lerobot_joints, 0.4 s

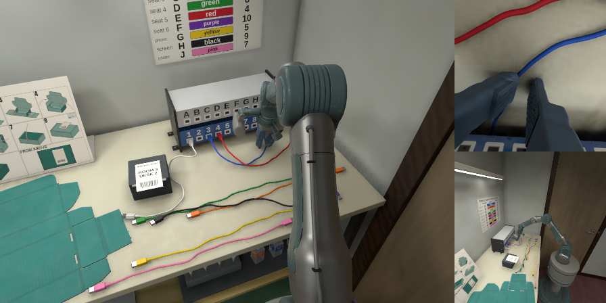R joints 12 40 87 7 40 -11, 696 -118 15, 25 3 -97, 9 99 6, 16. Torso joints 35. Base. Camera -94 175 724, 73 -15 -67, -22 -97 -2
{"j1.pos": 11.8, "j2.pos": 39.6, "j3.pos": 86.8, "j4.pos": 7.4, "j5.pos": 39.9, "j6.pos": -11.2, "grip.pos": 18, "t1.pos": 35.2, "forward.pos": 0.0, "left.pos": 0.0, "turn_left.pos": 0.0}

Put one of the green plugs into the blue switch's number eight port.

{"j1.pos": 14.5, "j2.pos": 37.3, "j3.pos": 91.3, "j4.pos": 7.0, "j5.pos": 38.2, "j6.pos": -10.2, "grip.pos": 18, "t1.pos": 35.1, "forward.pos": 0.2, "left.pos": 0.0, "turn_left.pos": 0.0}
